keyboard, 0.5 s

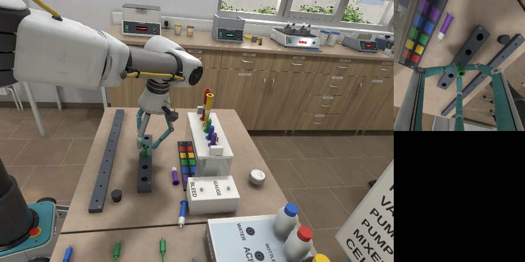R -112 447 566, -17 98 7, -96 -15 -22, 31, tips 0 -22 199, 19 11 199, -19 10 199. Base. Camera 526, 6 55 83, 100 -10 0

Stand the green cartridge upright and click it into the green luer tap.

> a1 r4 w1 k2 q7 l6
